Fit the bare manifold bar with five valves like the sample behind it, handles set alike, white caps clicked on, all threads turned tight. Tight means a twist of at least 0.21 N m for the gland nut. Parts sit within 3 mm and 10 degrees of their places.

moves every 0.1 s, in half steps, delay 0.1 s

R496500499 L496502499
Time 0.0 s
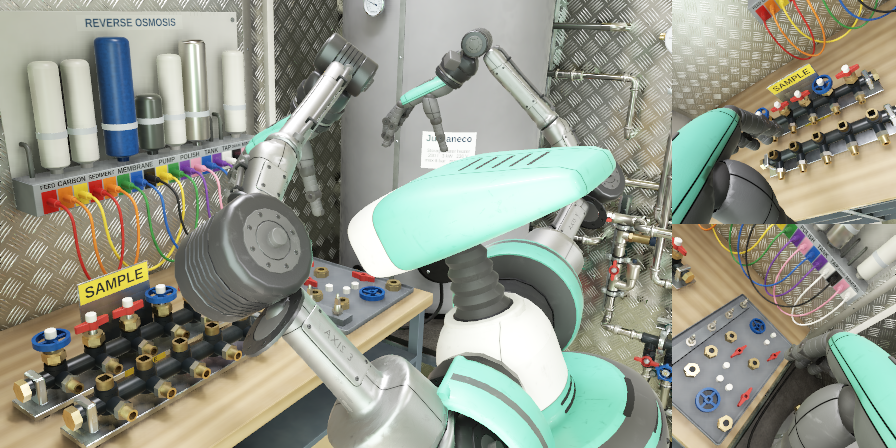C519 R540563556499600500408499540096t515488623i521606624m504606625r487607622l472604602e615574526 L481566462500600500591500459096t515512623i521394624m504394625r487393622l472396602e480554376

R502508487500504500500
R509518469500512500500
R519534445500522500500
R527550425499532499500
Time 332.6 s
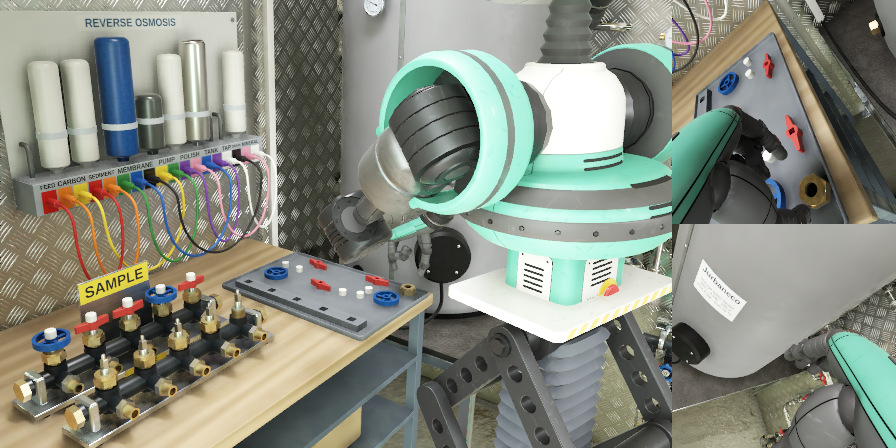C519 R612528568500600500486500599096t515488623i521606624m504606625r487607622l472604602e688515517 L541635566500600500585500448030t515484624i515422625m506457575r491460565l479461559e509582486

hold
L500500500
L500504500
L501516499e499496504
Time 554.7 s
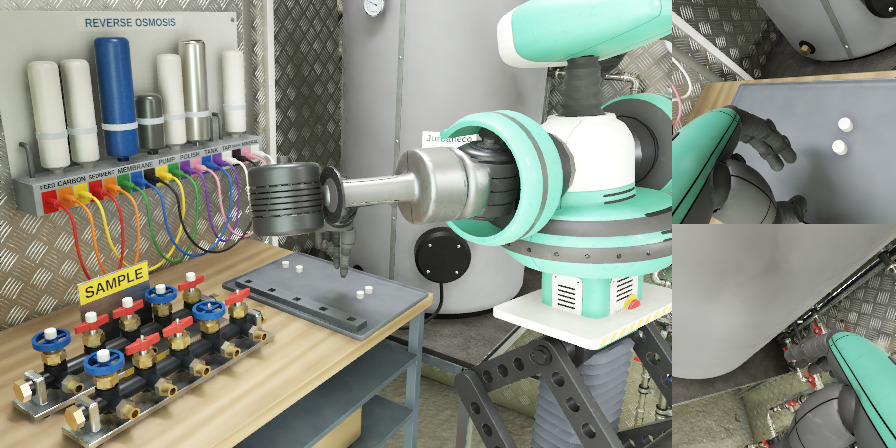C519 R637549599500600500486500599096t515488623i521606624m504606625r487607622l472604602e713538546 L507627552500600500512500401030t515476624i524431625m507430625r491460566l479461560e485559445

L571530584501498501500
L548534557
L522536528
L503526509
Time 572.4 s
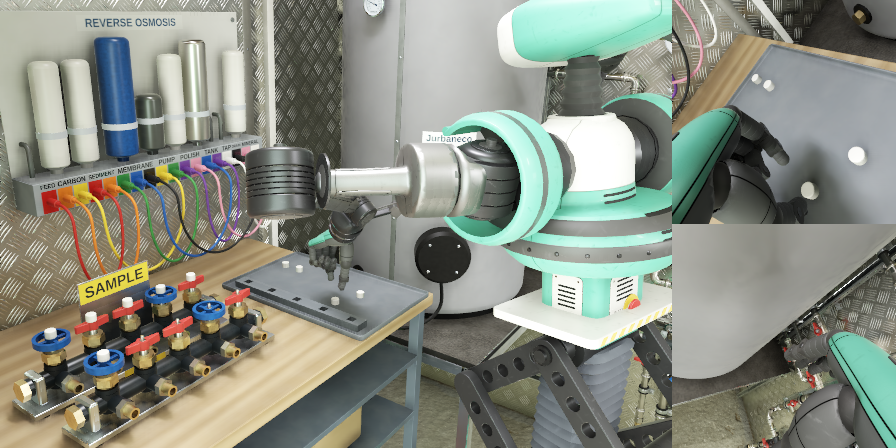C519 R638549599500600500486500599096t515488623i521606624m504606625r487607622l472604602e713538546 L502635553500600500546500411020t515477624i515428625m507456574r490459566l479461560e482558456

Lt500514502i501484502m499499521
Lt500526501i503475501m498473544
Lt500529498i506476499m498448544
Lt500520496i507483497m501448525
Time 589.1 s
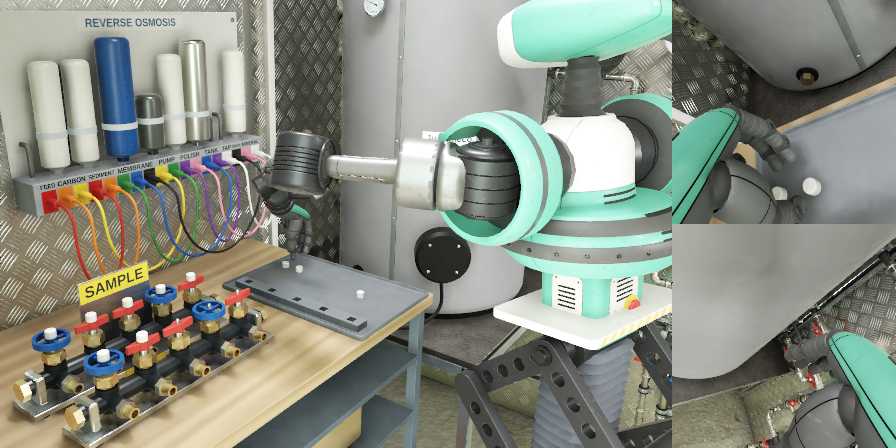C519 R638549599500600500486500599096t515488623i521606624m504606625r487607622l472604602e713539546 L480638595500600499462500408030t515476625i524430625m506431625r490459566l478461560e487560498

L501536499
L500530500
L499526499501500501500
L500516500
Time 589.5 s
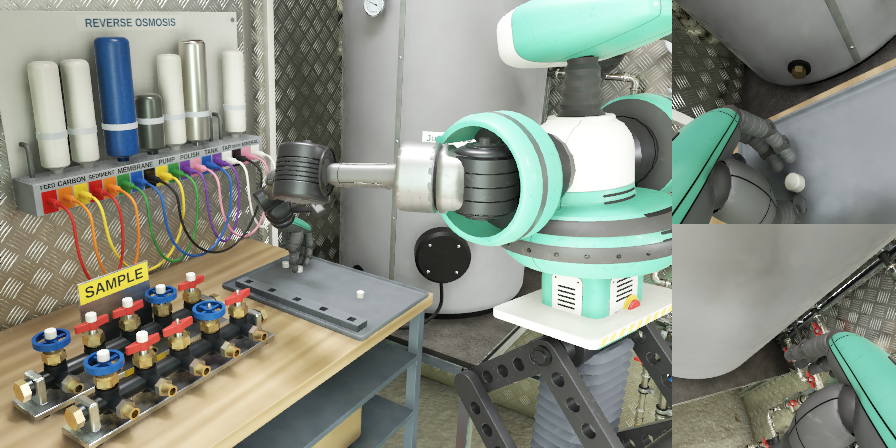C519 R637549599500600500486500599096t515488623i521606624m504606625r487607622l472604602e713539546 L480645595500600500462500408030t515476625i524430625m506431625r490459566l478461560e487565499

hold
hold
hold
L500500500t500496500i500502500m500503500
L501498499t500494500i500505500m500505500
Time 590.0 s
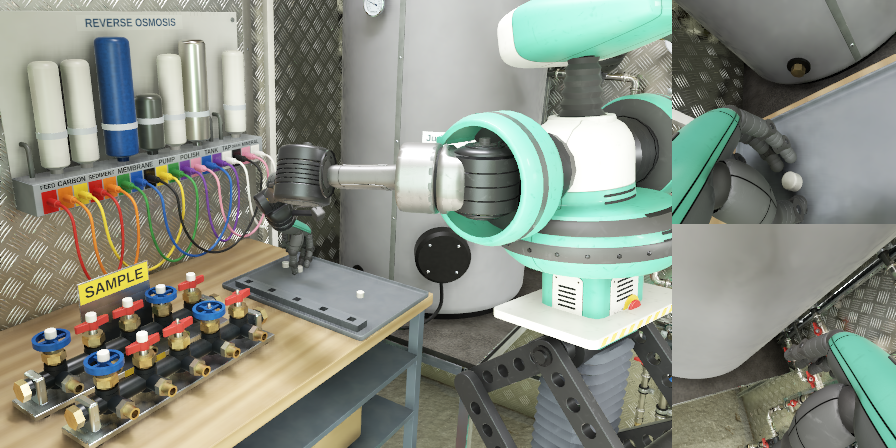C519 R638549599500600500486500599096t515488623i521606624m504606625r487607622l472604602e713539546 L480646595499600500462500407030t515476625i524431625m506431625r490459566l478461560e488566499

Lt500494500m500505500
L500498500t500494500i500505500m500505500
Lt500495500i500505500m500505500
L500498500t500495500i500505500m500505500
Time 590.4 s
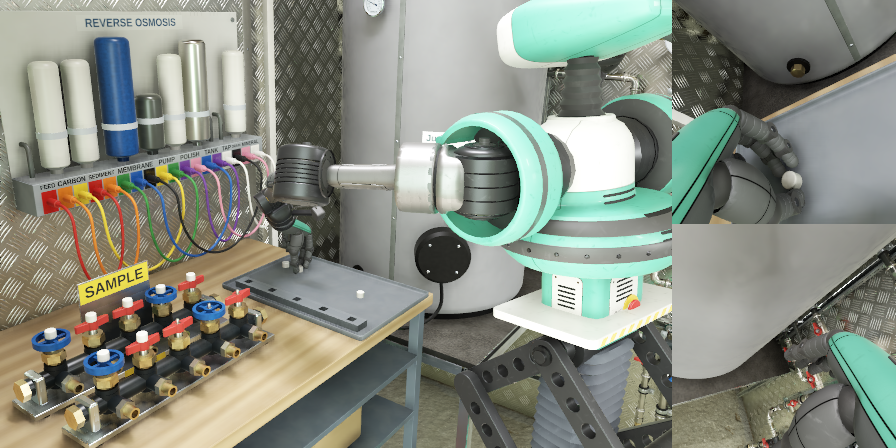C519 R638549599500600500486500599096t515488623i521606624m504606625r487607622l472604602e713539546 L480645595500600500462500408017t515469625i524437625m506437625r490459566l478461560e487566498

Lt500495500i500505500m500505500
Lt500499500i500505500m500501500
Lt500496499i500501500m500501499
L499496499t500491497i499502499m500503498r500500499l501500499
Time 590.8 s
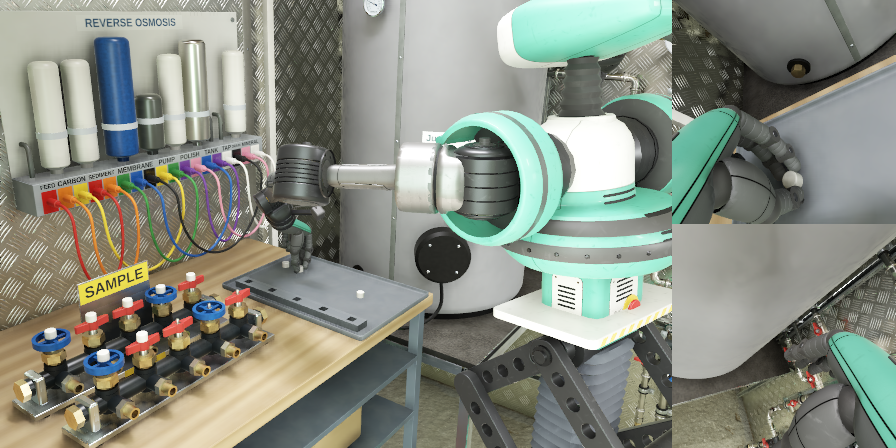C519 R638549599500600500486500599096t515488623i521606624m504606625r487607622l472604602e713539546 L480645595500600500462500408012t515467625i524441626m506440626r490459566l478461560e487566498

L497478494t501487496i499504498m500505498r500500497l501500497
L496458484t501491497i499504498e489470480
L482448450r500500497l501500497e476462447
L470450415r500500497e470464415
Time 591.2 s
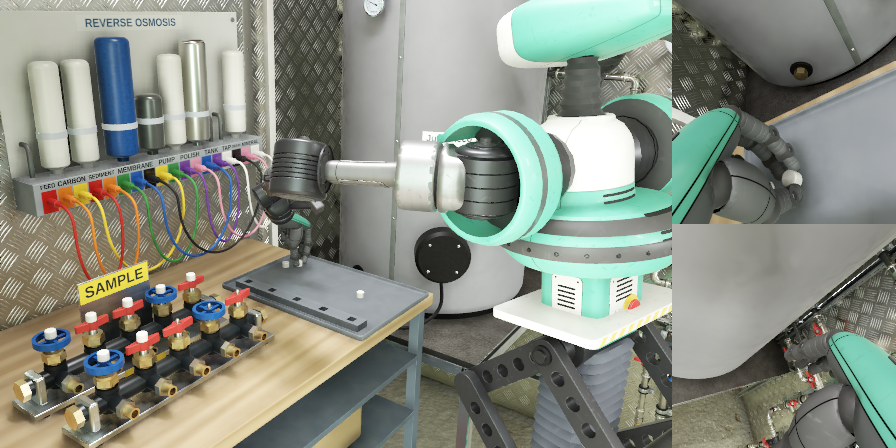C519 R637549599500600500486500599096t515488623i521606624m504606625r487607622l472604602e713539546 L479640593499600500462500408010t515465624i524440625m506440625r490459563l479461557e486563496

L458452387l500500498e470470392
L456450378500502497500t501490497i499505499m500505498r500500497l500500498e481472378
L453452372t501489497m500506498l500500498e491480377
L453454372t501488496i499506498r500499497l500499498e499492383
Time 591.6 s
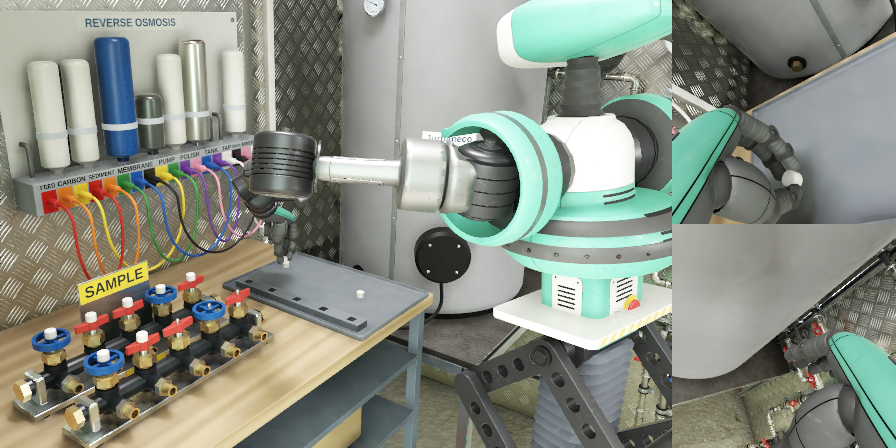C519 R637549599500600500486500599096t515488623i521606624m504606625r487607622l472604602e713539546 L471630571500600501462501408010t515465624i524440625m507441625r490460559l479460554e481556476

L453458372m499506497l500499498e509500384
L451460371e518504390
L453460370499502499500r499499499l500499499e523508398
L451460368
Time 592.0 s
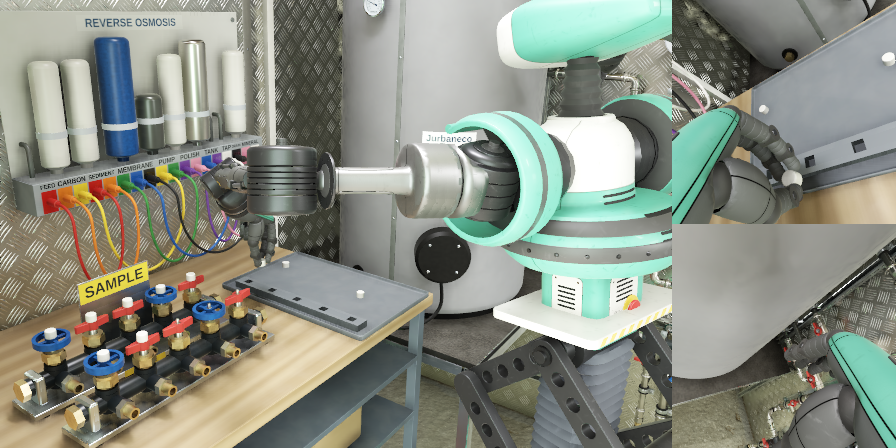C519 R638549599500600500486500599096t515488623i521606624m504606625r487607622l472604602e713539546 L461621545500600501461501408009t515465624i524441625m506441625r490459557l479459552e483555452

L451462368
L450462370r500499499l500499499
L450466370
L450474367497502500500
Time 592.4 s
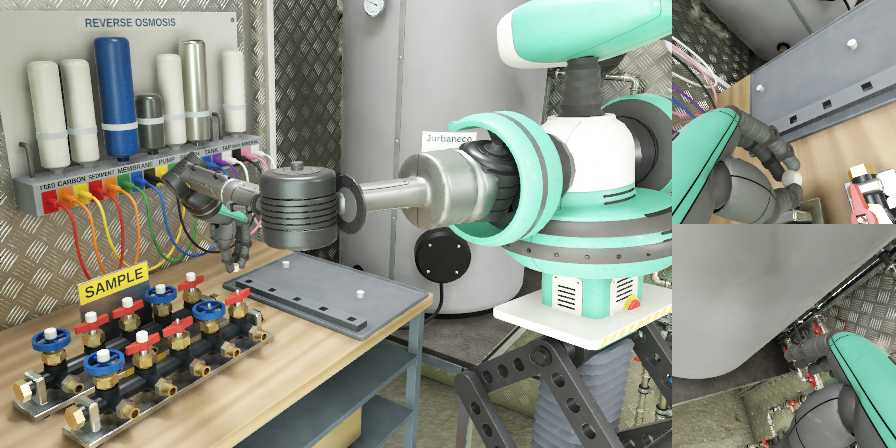C519 R638549599500600500486500599096t515488623i521606624m504606625r487607622l472604602e713539546 L452613519500600501461501408009t515465624i524441625m506441625r490458556l478458551e490559434

L449484365
L450494367
L453498375
L458502389499502499500e514512486
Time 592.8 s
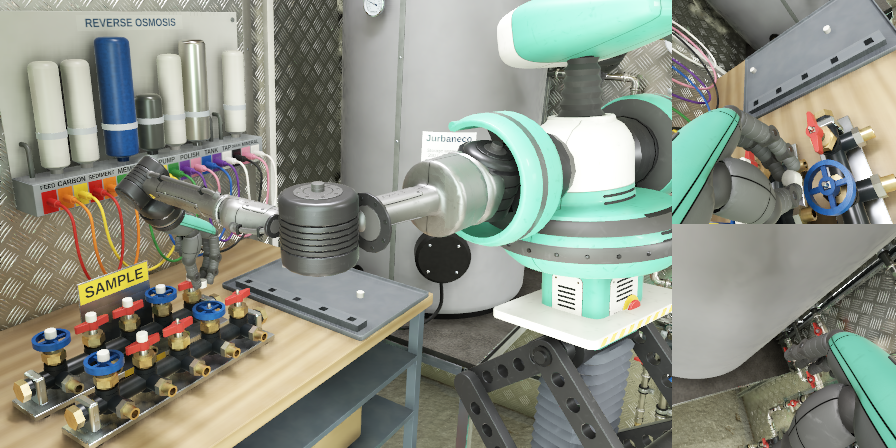C519 R638549599500600500486500599096t515488623i521606624m504606625r487607622l472604602e713539546 L442610492500600501460500408009t515465624i524441625m506441625r490457556l478458551e496562424

L471514422
L482524456
L492520483499500501500
hold
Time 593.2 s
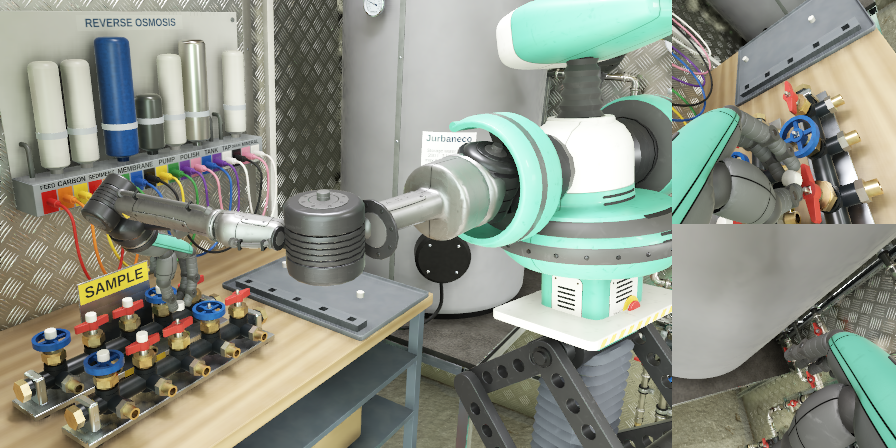C519 R637549599500600500486500599096t515488623i521606624m504606625r487607622l472604602e712539546 L437613478500600500460501408009t515465624i524441625m506441625r490457556l478458551e498564422

hold
hold
L497506497
L496512496499500499500
L497514497
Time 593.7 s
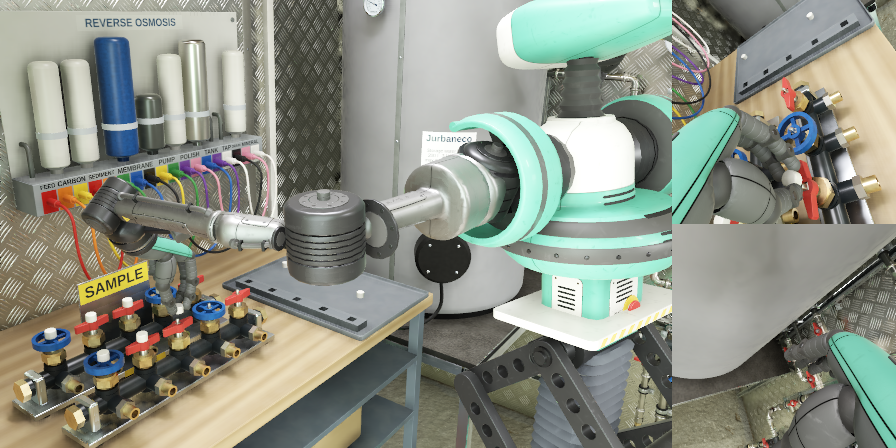C519 R638549599500600500486500599096t515488623i521606624m504606625r487607622l472604602e712539546 L437614478500600500460500408009t515465624i524441625m506441625r490457556l478458551e498564422

L499510499
L500508500
L500508500
L500510500
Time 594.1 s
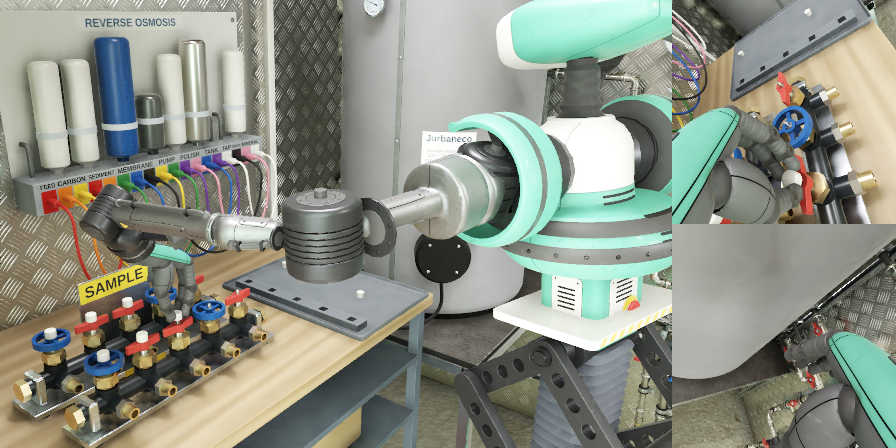C519 R637549599500600500486500599096t515488623i521606624m504606625r487607622l472604602e712539546 L436617477501600500460500408009t515465624i524441625m506441625r490457556l478458551e498564422

L500510500
hold
L500502500
hold
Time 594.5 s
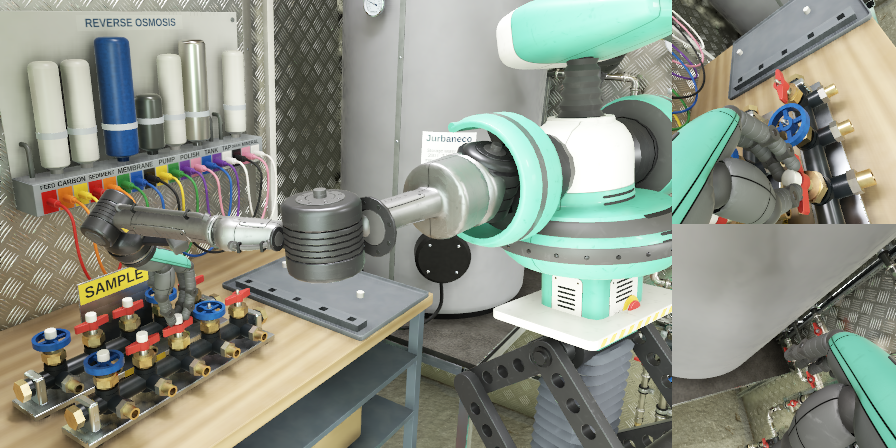C519 R638549599500600500486500599096t515488623i521606624m504606625r487607622l472604602e712539546 L436618478500600500460500408009t515465624i524441625m506441625r490457556l478458551e498564422

hold
Lt500494498i499503499m500502499
Lt500501500i500501500m500501500
Li500499500m500499500
Lt500501500i500498500m500498500
Lt500502500i500497500m500498500
Lt500502500i500497500m500497500
Lt500508500i500492500m500492500r500500503l500502503
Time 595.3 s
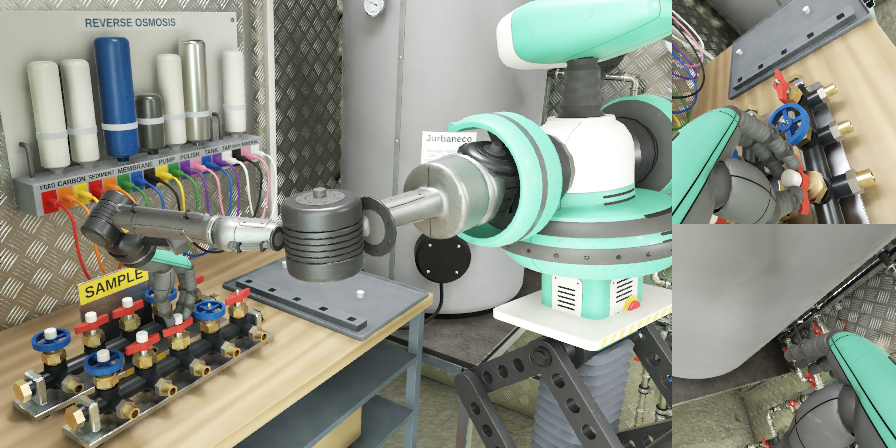C519 R638549599500600500486500599096t515488623i521606624m504606625r487607622l472604602e712539546 L436619477500600500460500408014t515467624i524438625m506439625r490457556l478458551e498564422

Li500494500r500501504l500501503
Lr500502507l500501503
Li500499500l501502504
Lt500501500i500499500r500499503
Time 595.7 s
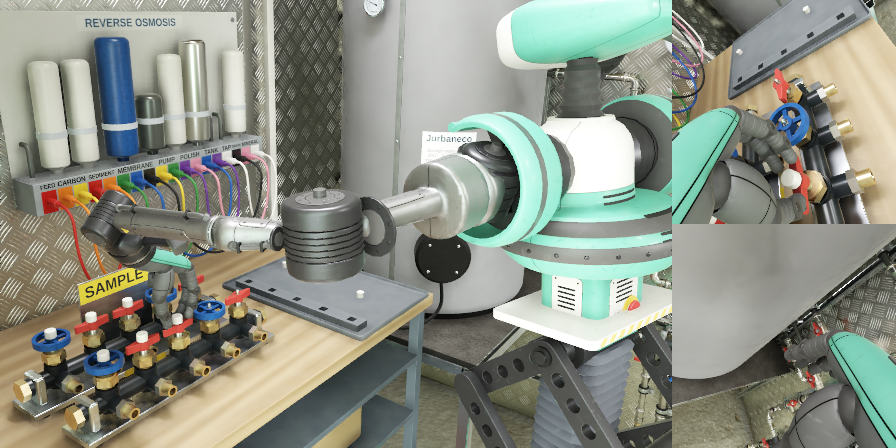C519 R638549599500600500486500599096t515488623i521606624m504606625r487607622l472604602e712539546 L436619477500600500460500408028t515475624i524432625m506431625r490459560l478459554e497564422

Lr500500502l501501503
L500492500r500500502
L500478500l500500502
L503470506r500501501
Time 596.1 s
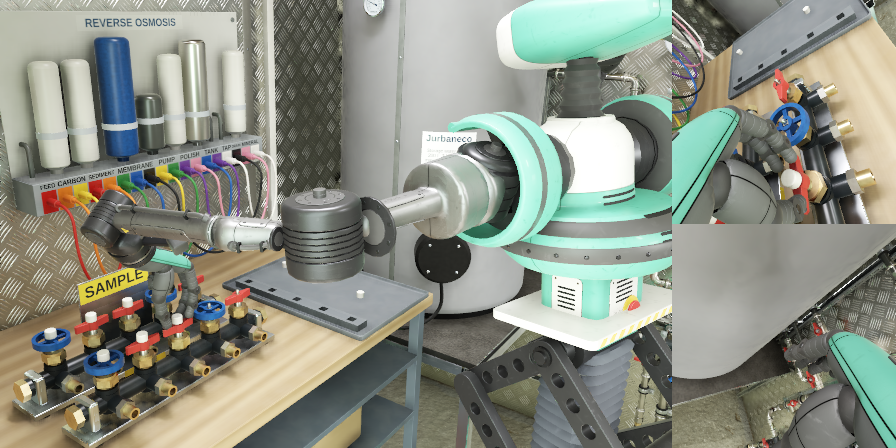C519 R637549599500600500486500599096t515488623i521606624m504606625r487607622l472604602e712539546 L436618477500600500460500408030t515475624i524431625m506431625r490459565l479461558e497564422

L508474517r500501501
L513484527
L514494528l501500501
L511502523501500501500
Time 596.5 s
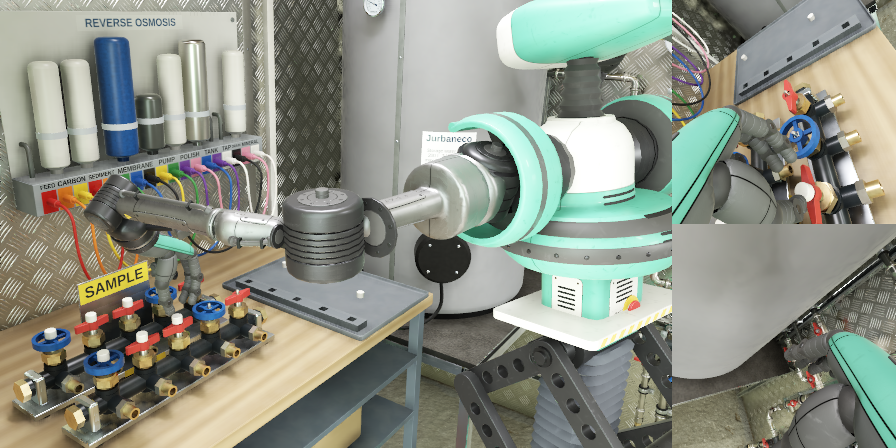C519 R638549599500600500486500599096t515488623i521606624m504606625r487607622l472604602e712539546 L438614480500600500460500408030t515475624i524431625m506431625r490460566l478461559e498563422

L506508511
L500512503
L499514499
L500512500
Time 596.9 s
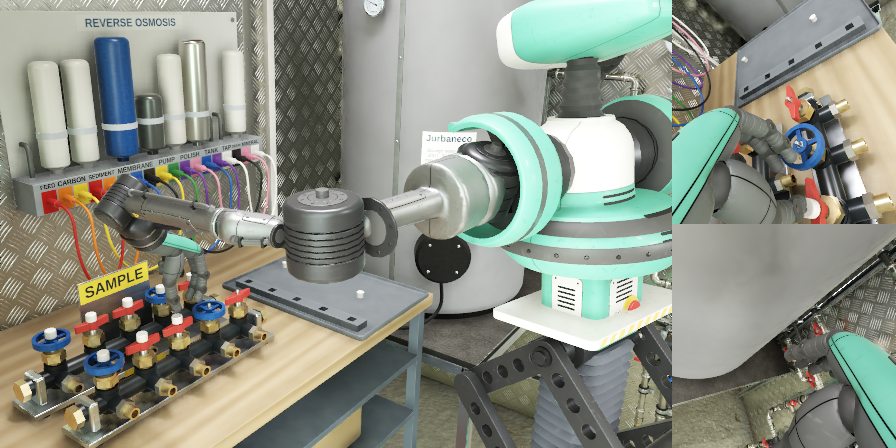C519 R638549599500600500486500599096t515488623i521606624m504606625r487607622l472604602e712539546 L439615483500600500460500408030t515475624i524431625m506431625r490460566l479461560e498563422

hold
hold
hold
L499512499
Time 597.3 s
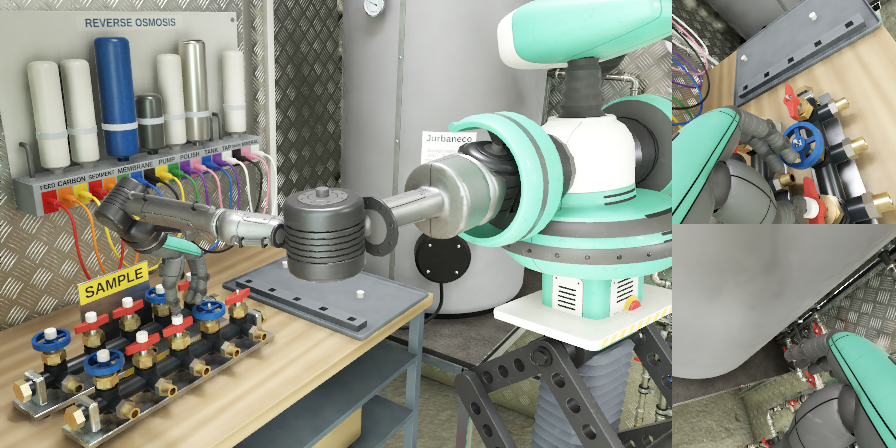C519 R638549599500600500486500599096t515488623i521606624m504606625r487607622l472604602e712539546 L439615484499600500460500408030t515476624i524431625m506431625r490460566l479461560e498563422

L500516500
L500520500
L500524500
L499528499
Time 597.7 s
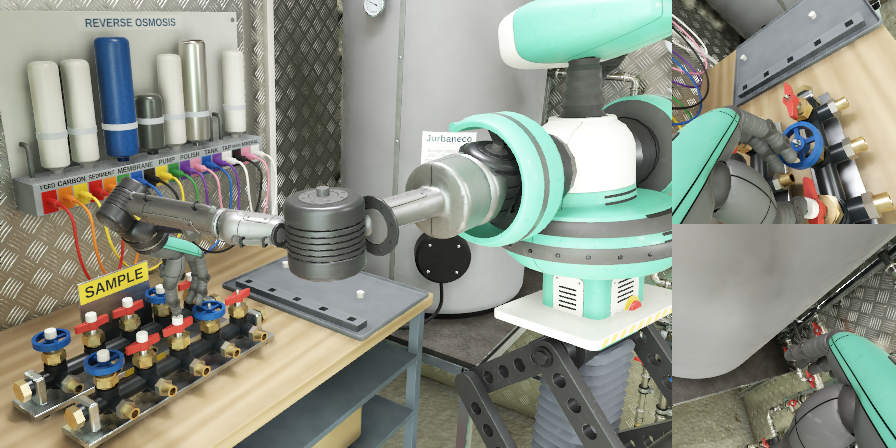C519 R638549599500600500486500599096t515488623i521606624m504606625r487607622l472604602e712539546 L439616484499600500460499408031t515477624i524431625m506431625r490460566l479461560e498563422

L499532499t500498500
hold
L497530497
L497524497t500496501
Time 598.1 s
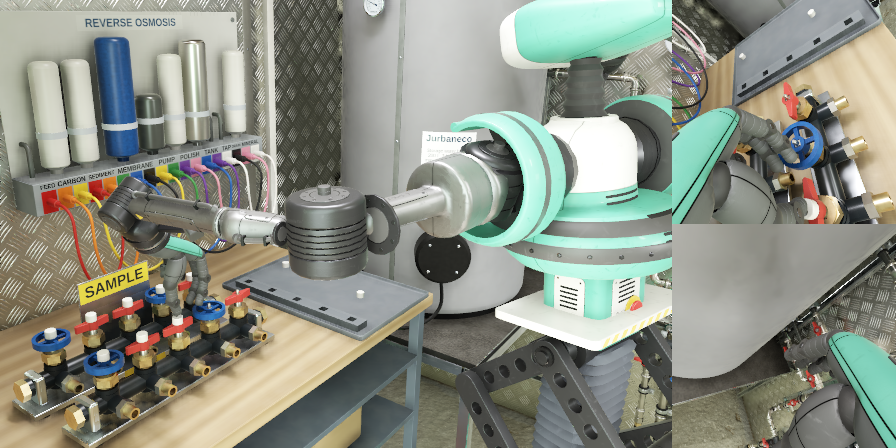C519 R639550599500600500486500599096t515488623i521606624m504606625r487607622l472604602e712539546 L439616484498600499460498408032t515478624i524431625m506431625r490460566l479461560e497563422

L497516497
L497510497
L497506497t500496500
hold
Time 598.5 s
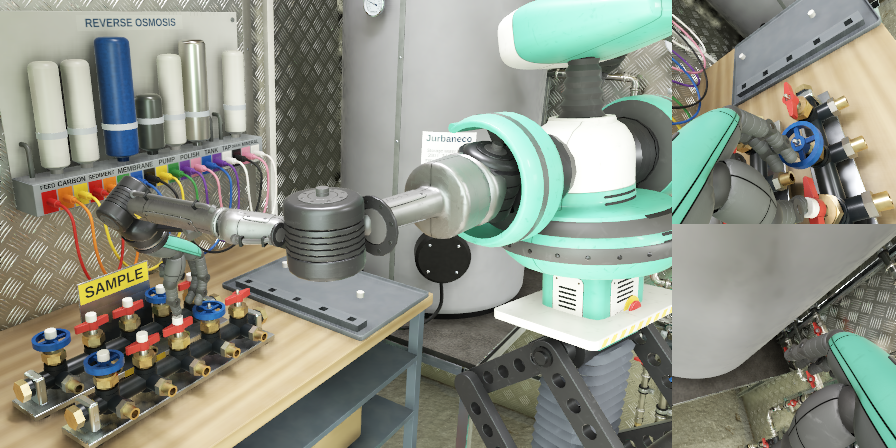C519 R638549599500600500486500599096t515488623i521606624m504606625r487607622l472604602e712539546 L439616484499600499460498408030t515476625i524431625m506431625r490460566l479461560e498563422

hold
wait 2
L500504500
L500496497
L497486491t500499499
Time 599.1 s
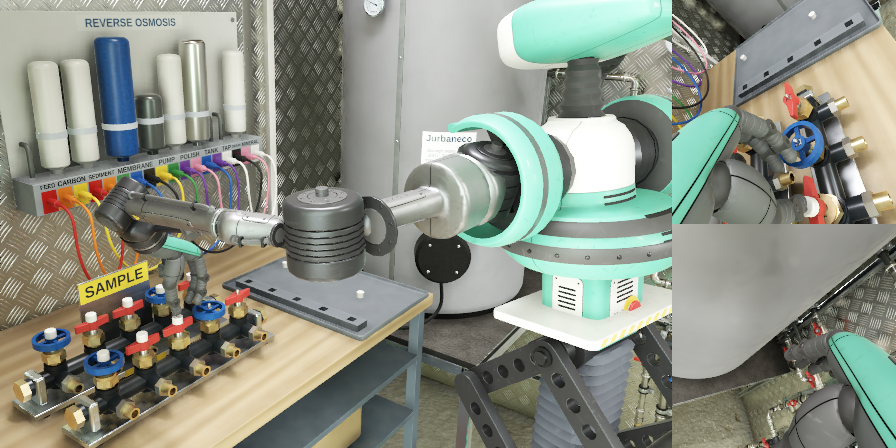C519 R638549599500600500486500599096t515488623i521606624m504606625r487607622l472604602e712539546 L439616483499600500460499408029t515475625i524431625m506431625r490460566l479461560e498563422

L494486483
L490492476t500502500
L490506476
L492514480
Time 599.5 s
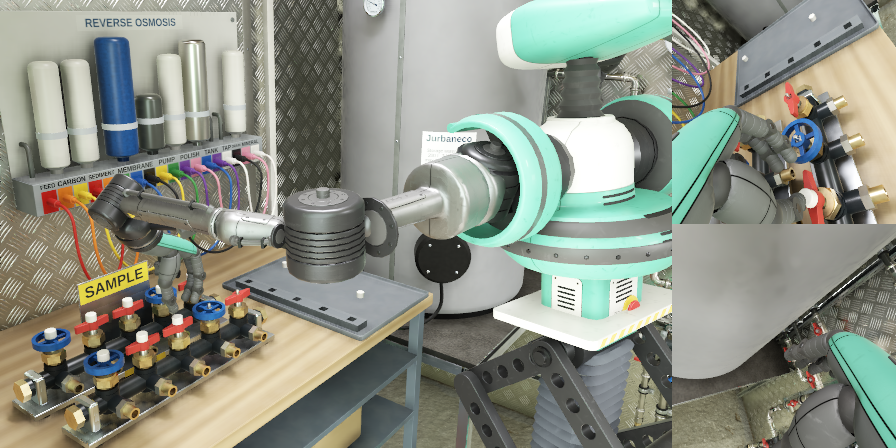C519 R638549599500600500486500599096t515488623i521606624m504606625r487607622l472604602e712539546 L438614480500600500460500408028t515474624i524431625m506431625r490460566l479461560e498563421

L496524490t500501500
L499524496
L500516500
hold
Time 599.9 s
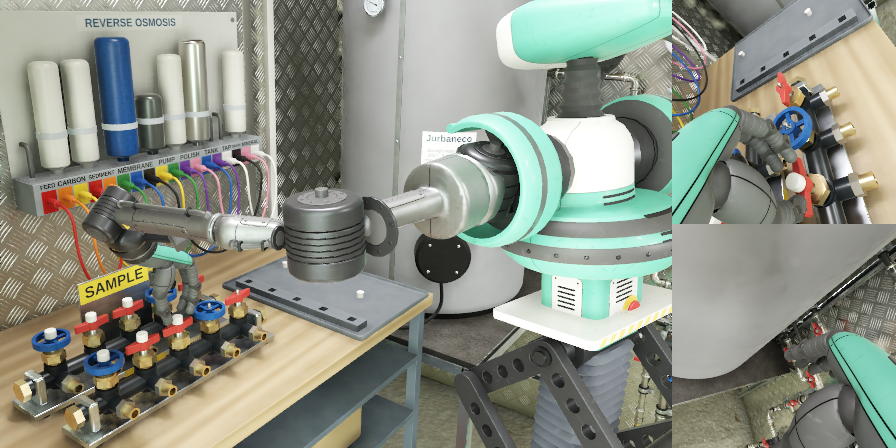C519 R637549599500600500486500599096t515488623i521606624m504606625r487607622l472604602e712539546 L437618478500600500460500408030t515476624i524431625m506431625r490460566l479461560e498563422

hold
L500500500
Lt500497500i500503500m501502500
Lt500495500i500505500m501504500
Li500505500m500504500
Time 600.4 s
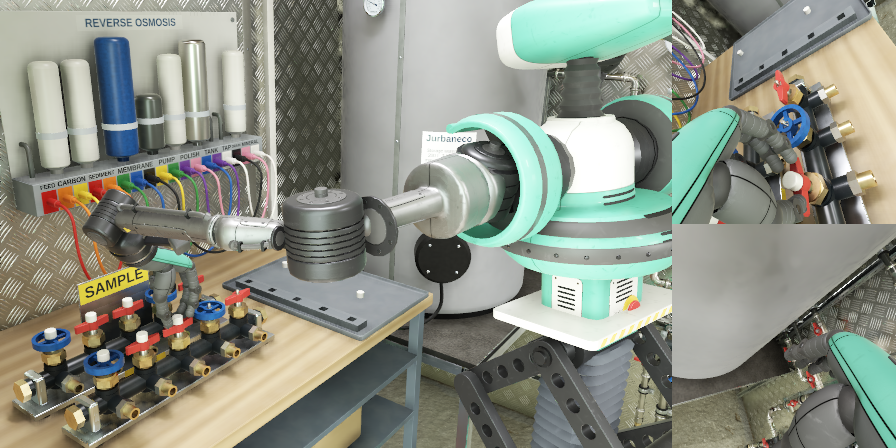C519 R638549599500600500486500599096t515488623i521606624m504606625r487607622l472604602e712539546 L437618478500600500460500408027t515474624i524432625m506432625r490460566l479461560e498563422

Lt500496500i500505500m500505500
Lt500496500i500505500m500505500
Lt500496500i500505500m500505500
Lt500496500i500505500m500505500
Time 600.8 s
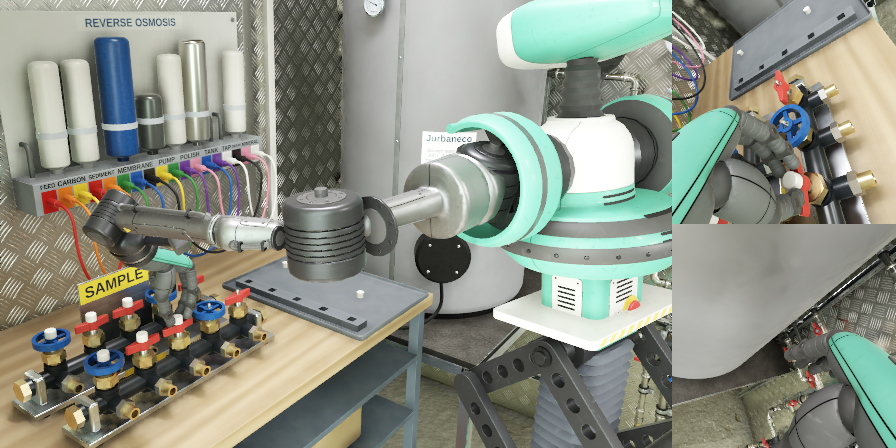C519 R638549599500600500486500599096t515488623i521606624m504606625r487607622l472604602e712539546 L437618478500600500460500408015t515469624i524439625m507438625r490460566l479461560e498563422

Lt500496500i500505500m500505500
Lt500501500m499500500
Lt500496499i499502499m500501499r500500499l500500499
Lr500500497l500500498
Lt500493498i499502499m500503499l500500497
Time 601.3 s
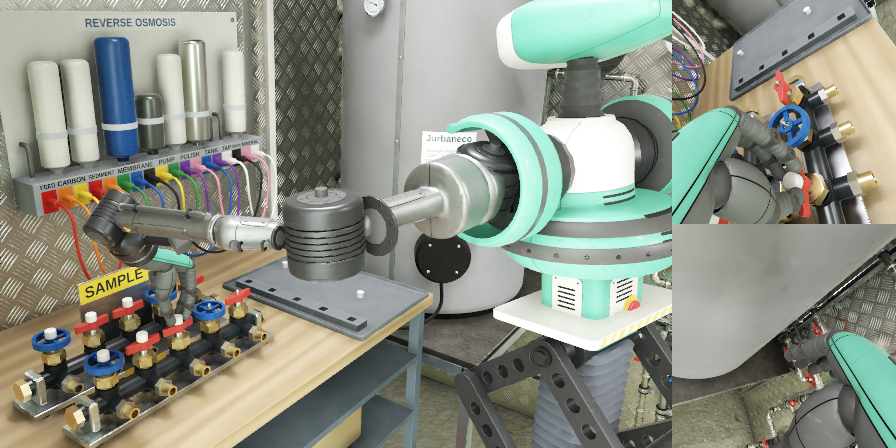C519 R638549599500600500486500599096t515488623i521606624m504606625r487607622l472604602e712539546 L437618478500600500460500408012t515468625i524442626m506441625r490460566l479461560e498563422

Li499503499r500500497
Lt500495499r500499498l500499498
Lr500499498
Ll500499499
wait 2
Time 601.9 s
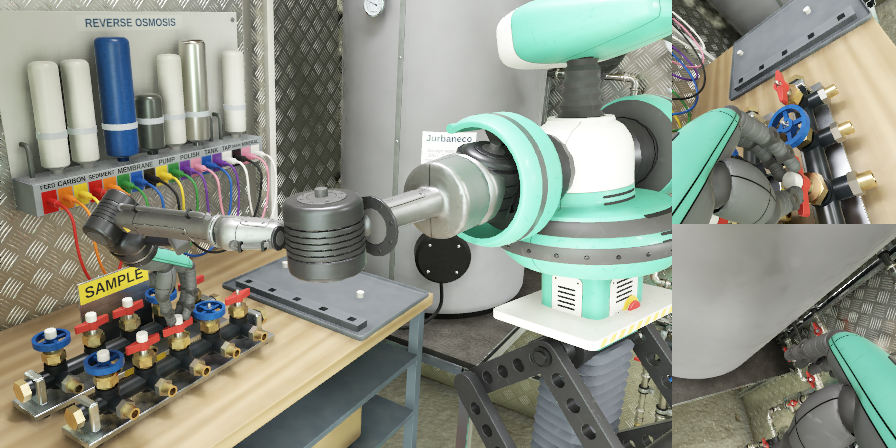C519 R638549599500600500486500599096t515488623i521606624m504606625r487607622l472604602e712539546 L437618478500600500460500408011t515467625i524442626m506442625r490459561l478460555e498563422

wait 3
L500498500
L500496500
L500494500
L500492500
hold
hold
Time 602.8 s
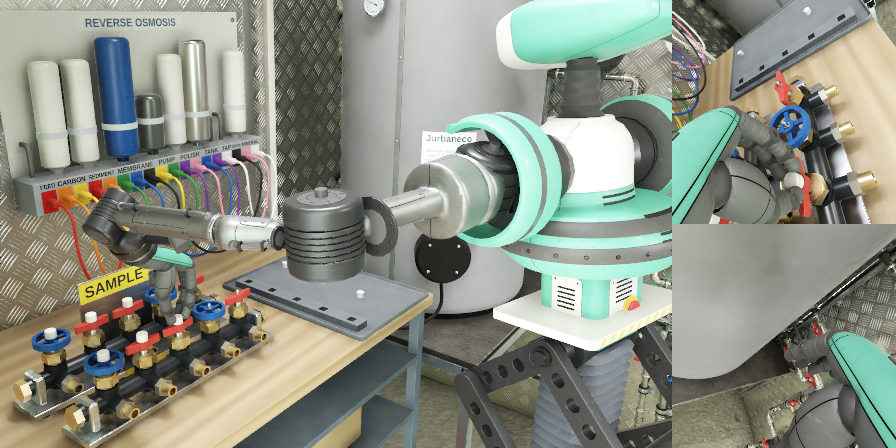C519 R637549599500600500486500599096t515488623i521606624m504606625r487607622l472604602e712539546 L437618478500600500460500408010t515467625i524442626m506442625r490459561l478460555e498563422

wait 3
Lt500499500i500501500m500501500
Lt500501500i500499500m500499500
Lt500502500i500498500m500498500
L500500500t500502500i500498500m500497500
Lt500503500i500497500m500497500
Lt500505500i500494500m500494500r500500501l500500501
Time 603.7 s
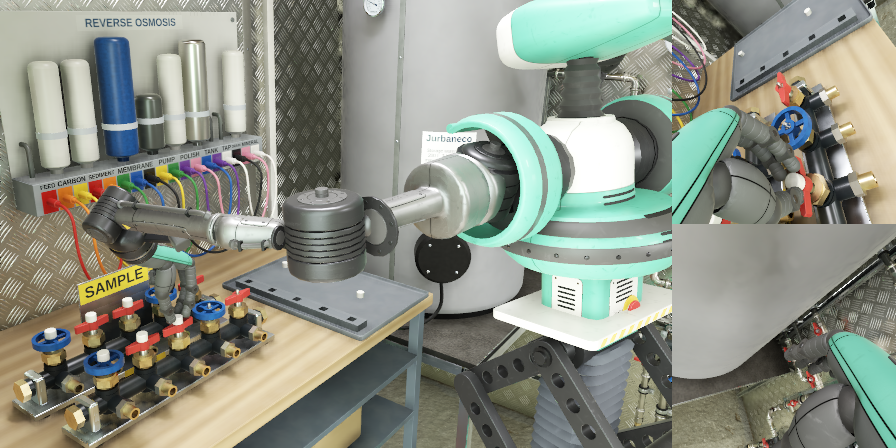C519 R638549599500600500486500599096t515488623i521606624m504606625r487607622l472604602e712539546 L437617478500600500460500408012t515468625i524441625m506441625r490459561l478460555e498563422

Lt500507500i500491500m500491500r500500502l500500502
hold
Lr500500502l500500502
Lr500500502
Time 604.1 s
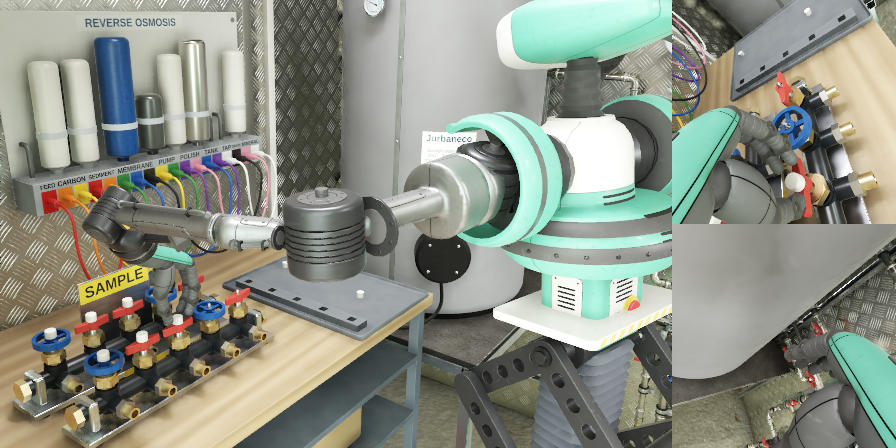C519 R638549599500600500486500599096t515488623i521606624m504606625r487607622l472604602e712539546 L437617478500600500460500408028t515475625i524432625m506432625r490459563l478460557e498563422

Lr500500502
hold
Lr500501501l501501501
L501496501
L506482506
L515468516500502500500e506508497
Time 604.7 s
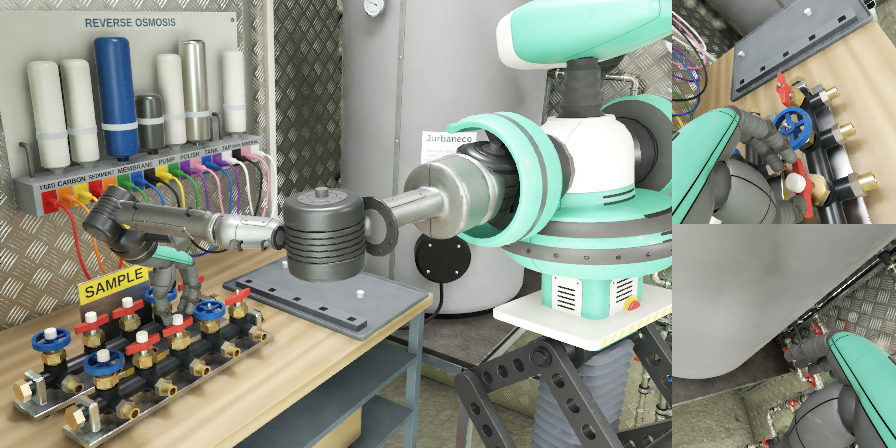C519 R637549599500600500486500599096t515488623i521606624m504606625r487607622l472604602e712539546 L437617478500600500460500408030t515476625i524431626m506431625r490460566l479461559e498563422

L538466538500508500500
L562472563500512500500
L580486581499514499500
L587494591500516500500
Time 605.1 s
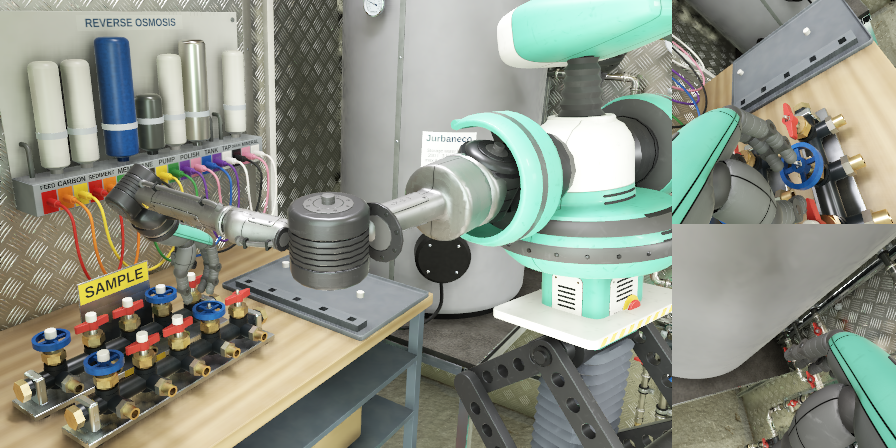C519 R638549599500600500486500599096t515488623i521606624m504606625r487607622l472604602e713539546 L446611487499600500455500411030t515476625i524431626m506431625r490460566l479461559e499564420

L590502594501518499500
L591504593501518499500
L591512593501516499500
L591518593500516500500
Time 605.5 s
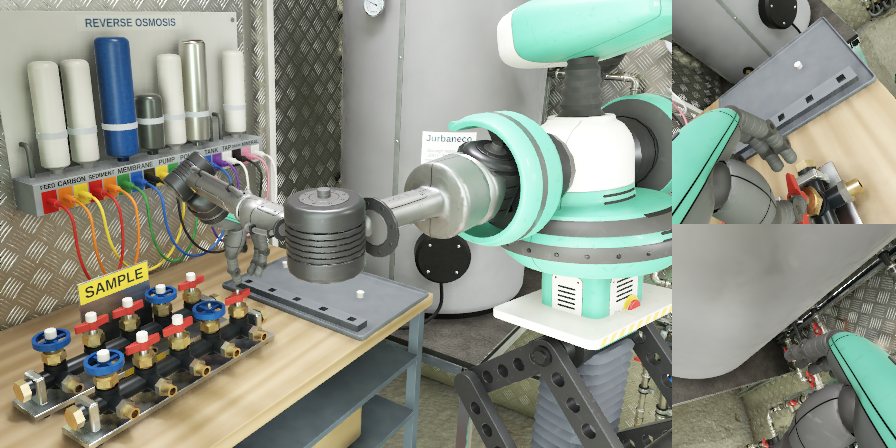C519 R638549599500600500486500599096t515488623i521606624m504606625r487607622l472604602e713539546 L464611506500600500444499417030t515476625i524431626m506431625r490460566l479461559e498563421

L590526591500516500500
L587532591501516499500
L587536591501516499500
L587536591501516499500e460482570
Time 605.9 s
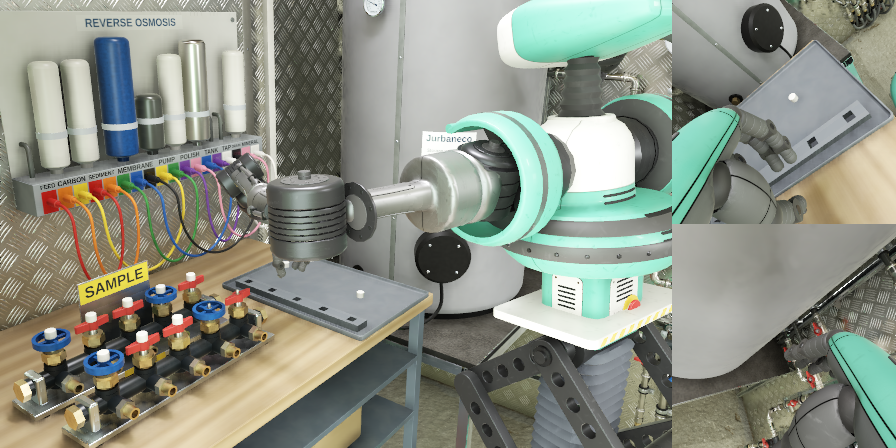C519 R638549599500600500486500599096t515488623i521606624m504606625r487607622l472604602e713539546 L482617525500600499435499424030t515476625i524431626m506431625r490460566l479461559e492560429

L587536591501516499500e461478580
L587536591501516501500e464474594
L586540590501516501500
L584538588503514500500
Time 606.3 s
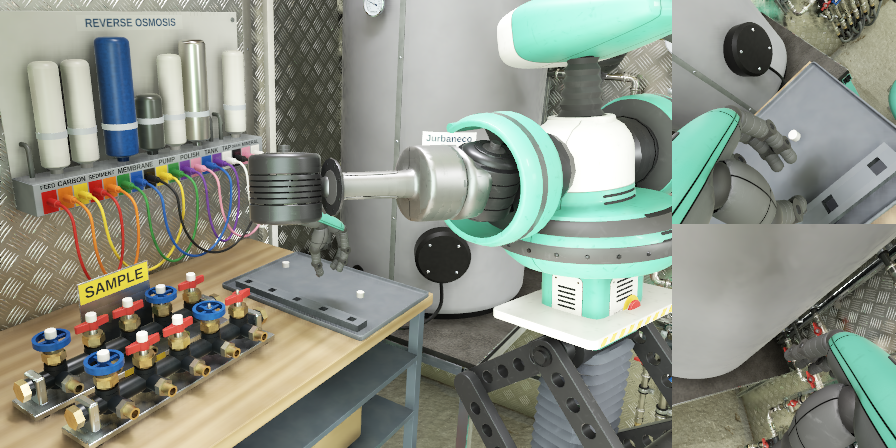C519 R638549599500600500486500599096t515488623i521606624m504606625r487607622l472604602e713539546 L500624543499600499427499432030t515476625i524431626m506431625r490460566l479461559e484556446

L577538581501512499500
L566536570501512499500
L542536546501508501500e498502569
L520536523
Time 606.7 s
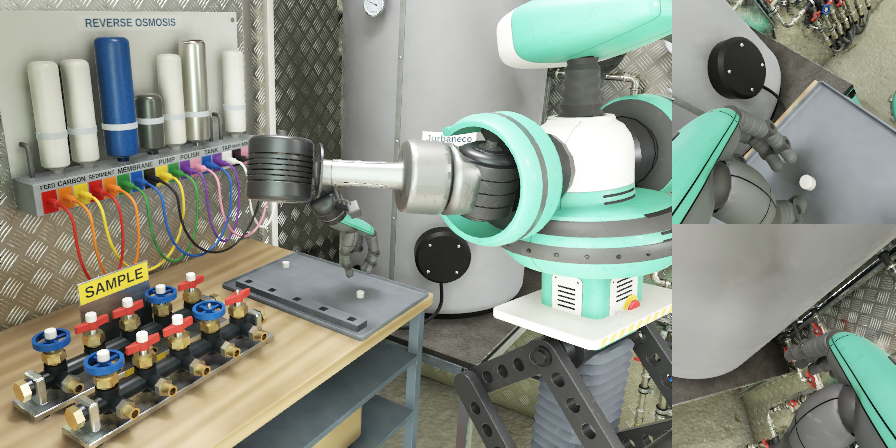C519 R638549599500600500486500599096t515488623i521606624m504606625r487607622l472604602e713539546 L515632558500600499421500439030t515476625i524431626m506431625r490460566l479461559e481555466

L504524507
L500512500501500499500
hold
hold
